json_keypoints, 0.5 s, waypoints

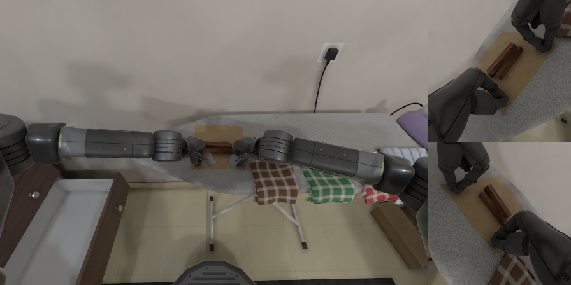R 449 -92 896, 0 0 -100, 93 38 0, 0, tips 16 43 126, 24 48 125, 8 47 125, -10 43 56, -22 42 51. L 451 59 895, -1 1 -100, -93 37 1, 0, tips 15 -42 125, 23 -46 124, 7 -46 125, -10 -43 56, -22 -42 51. Base. Head 0 49. Camera 75 0 1439, 65 0 -76, 0 -100 0
{"right": {"points": [449.4, -92.6, 1015.7, 439.8, -95.8, 895.7, 458.4, -88.3, 895.7], "thumb": [15.9, 42.6, 125.5], "index": [24.4, 47.8, 124.9], "middle": [7.6, 47.2, 125.3], "ring": [-10.0, 42.7, 55.6], "little": [-21.9, 41.6, 50.9]}, "left": {"points": [452.0, 58.4, 1015.4, 442.0, 62.8, 895.4, 460.6, 55.4, 895.3], "thumb": [15.2, -41.5, 124.9], "index": [23.3, -46.3, 124.3], "middle": [7.4, -46.3, 125.1], "ring": [-10.2, -43.3, 55.9], "little": [-22.0, -41.8, 51.0]}, "base": [0.0, 0.0, 0.000], "head": [0.000, 0.851]}

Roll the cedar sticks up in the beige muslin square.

{"right": {"points": [453.5, -91.6, 1026.9, 444.9, -95.7, 906.9, 463.4, -88.1, 907.0], "thumb": [16.6, 63.5, 116.8], "index": [20.7, 39.4, 121.1], "middle": [5.4, 38.6, 120.7], "ring": [-10.6, 42.4, 56.0], "little": [-21.5, 41.6, 50.9]}, "left": {"points": [456.0, 58.0, 1025.7, 446.0, 62.4, 905.8, 464.6, 55.0, 905.7], "thumb": [15.3, -43.5, 123.9], "index": [23.3, -50.3, 125.3], "middle": [6.4, -50.3, 125.0], "ring": [-10.2, -42.3, 58.9], "little": [-21.0, -40.8, 52.9]}, "head": [0.000, 0.849]}
